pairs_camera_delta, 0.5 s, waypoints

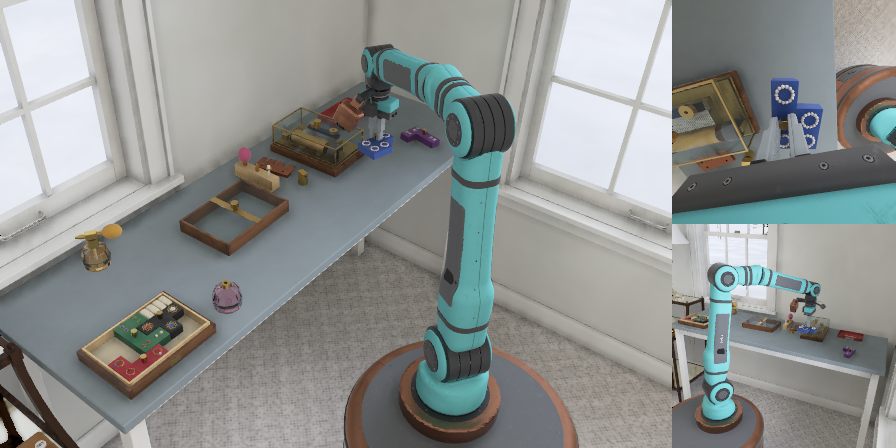R 114 -255 2054, -1 79 61, 80 37 -47, 13. Base. Camera 1956, 2 -79 -61

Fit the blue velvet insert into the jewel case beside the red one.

position x=-140 y=+104 z=-140 rotation rx=-0.3 ry=+14.2 rz=+11.5 grip=-13 | base forward=+0 left=+0 turn_left=+0.0
